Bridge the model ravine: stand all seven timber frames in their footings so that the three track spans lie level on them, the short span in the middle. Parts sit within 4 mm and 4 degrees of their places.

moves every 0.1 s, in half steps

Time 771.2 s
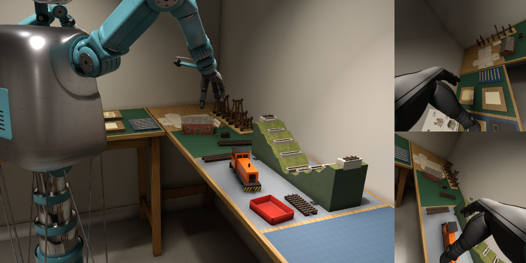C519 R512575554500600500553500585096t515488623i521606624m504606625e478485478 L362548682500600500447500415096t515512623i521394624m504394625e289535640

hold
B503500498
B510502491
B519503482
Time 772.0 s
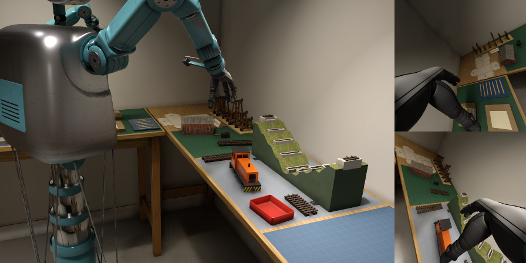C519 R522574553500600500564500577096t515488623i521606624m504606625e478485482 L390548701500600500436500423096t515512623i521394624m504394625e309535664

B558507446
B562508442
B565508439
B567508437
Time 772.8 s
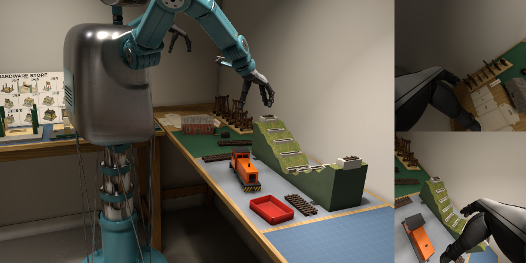C519 R550574546500600500587500549096t515488623i521606624m504606625e484485494 L481548731500600500413500451096t515512623i521394624m504394625e391535725

B554507450
B547506456
B539505463
B531505471
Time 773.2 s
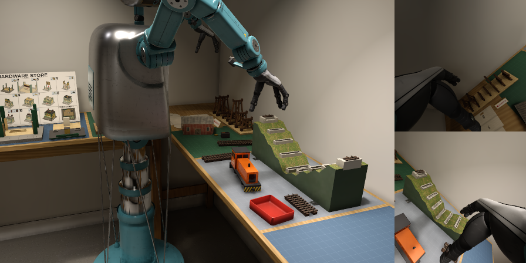C519 R560575541500600500593500537096t515488623i521606624m504606625e487485498 L514548733500600500407500463096t515512623i521394624m504394625e427535740

B522504479
B512502488
hold
hold
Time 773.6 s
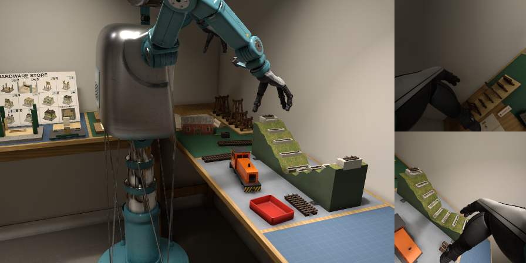C519 R561575539500600500594500534096t515488623i521606624m504606625e488485500 L522548732500600500406500466096t515512623i521394624m504394625e438535743

hold
hold
hold
hold
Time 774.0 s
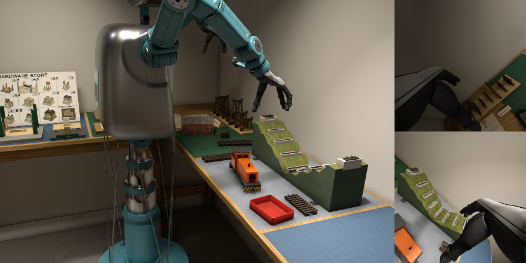C519 R561575539500600500594500534096t515488623i521606624m504606625e488485500 L521548733500600500406500466096t515512623i521394624m504394625e438535743

hold
hold
Li499500500m500504500
Li498500500m500524497
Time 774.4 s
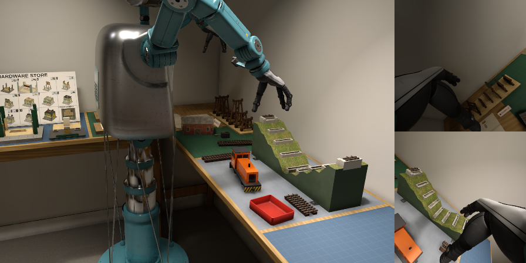C519 R561575539500600500594500534096t515488623i521606624m504606625e488485500 L521548733500600500406500466096t515512623i521394624m504397625e438535743

Li496500500m501550480
Li495500500m502554456
Lm501533457
Lm501512475
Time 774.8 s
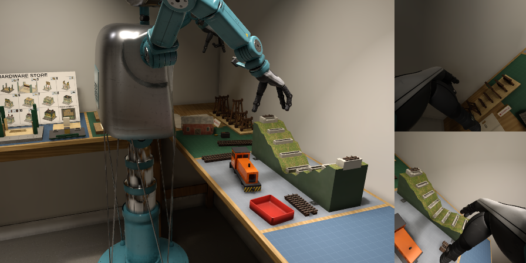C519 R561575539500600500594500534096t515488623i521606624m504606625e488485500 L521548732500600500406500466072t515512623i516396624m506455581e438535743

Lm501503492
Lm501501495
Lt500499501i500503501m500500496
L511504507t500493501i500506501
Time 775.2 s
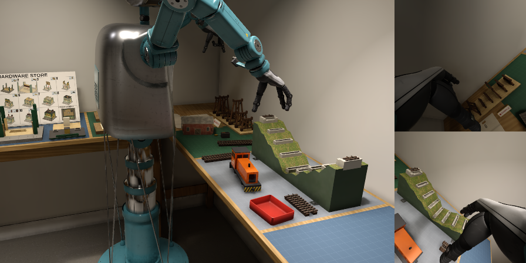C519 R561575539500600500594500534096t515488623i521606624m504606625e488485500 L522548733500600500406500466070t515512623i515398625m506456575e438535743

L526508517t500488502
L538532535t500491501
L544560552t500497501
L541582561500498500500
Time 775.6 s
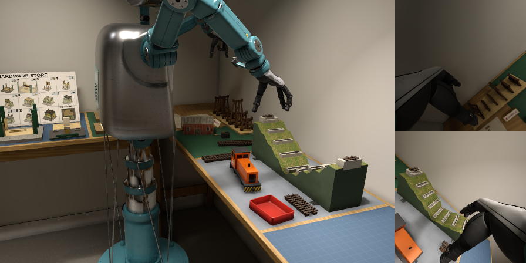C519 R561575539500600500594500534096t515488623i521606624m504606625e488485500 L530556741500600500406499466056t515502625i516406627m506456575e441538742

L535590563t500501498
L527596560t500498499
L521598559t500497500i500492498
L519600559t500494501i500499500m500500499
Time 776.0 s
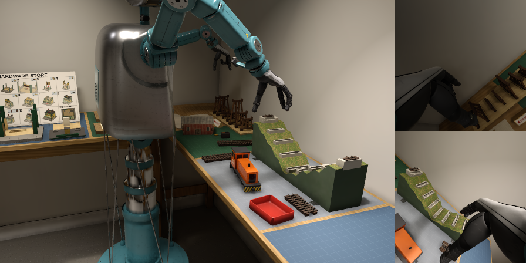C519 R561575539500600500594500534096t515488623i521606624m504606625e488485500 L535574752499600499406499465055t515501624i516405627m506456575e442544741

L517600556t500499500i500494498
L516602552502498498500i500500499
L512602552t500501500i500499499e515528490
L511598546m500500501
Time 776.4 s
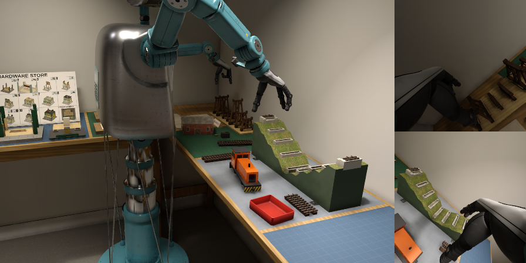C519 R561574539500600500594500534096t515488623i521606624m504606625e488485500 L538598765500600500407500464053t515499625i516407627m506456574e445551739

L507588539
L505568525
L502544514500498500500i500495499
L502522504t500486500i500507501m500500498
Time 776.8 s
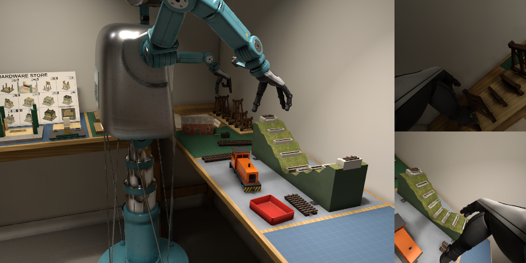C519 R561575539500600500594500534096t515488623i521606624m504606625e488485500 L539610770500600500407500464053t515499625i516406627m506456575e449556737

Lt501472499i501522502m500500497
Lt501466496i501532500m500500497
Lt499513499i499488497m500500501
Lt499525500i499478496
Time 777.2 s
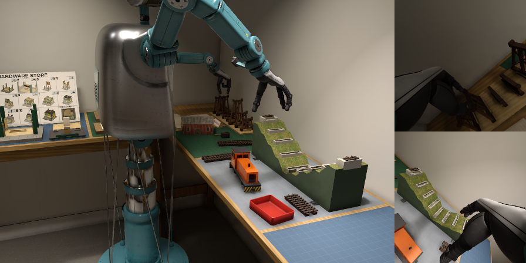C519 R561575539500600500594500534096t515488623i521606624m504606625e488485500 L539611770500600500407500464030t515482625i515418628m506457573e449556736

Lt499514502i499489498m500500502
Lt500488499i500517498
Lt500489499i500514499
Lt500500499i500501499
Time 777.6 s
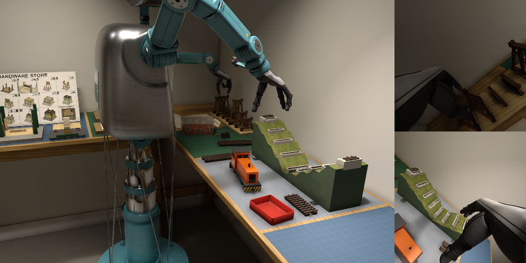C519 R561575539500600500594500534096t515488623i521606624m504606625e488485500 L539611770500600500407500464027t515482624i515424625m506457574e449556736

Lt500512500i500488500
Lt500516500i500485500
hold
hold
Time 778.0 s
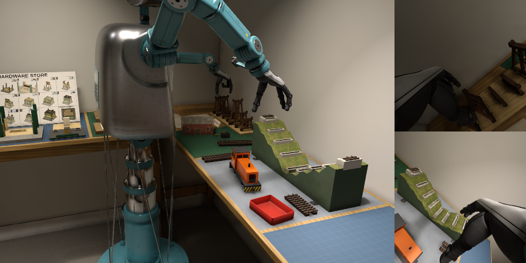C519 R561575539500600500594500534096t515488623i521606624m504606625e488485500 L539611770500600500407500464051t515498624i515408625m506456574e449556736

L500508500t500496500i500503500
L500516500i500505500
L502522500i500505500
L502522500t500496500i500505500
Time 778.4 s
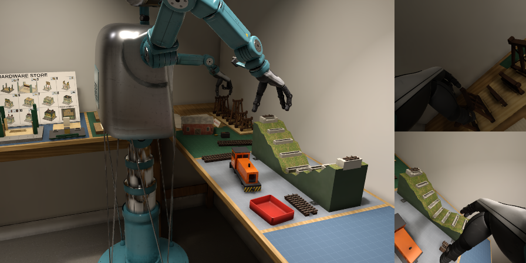C519 R561575539500600500594500534096t515488623i521606624m504606625e488485500 L539615770500600500407500464044t515494625i515413625m506456574e450557736

L500516500t500496500i500505500
L498510500t500496500i500505500
L500504500t500497500i500505500
Lt500497500i500501500
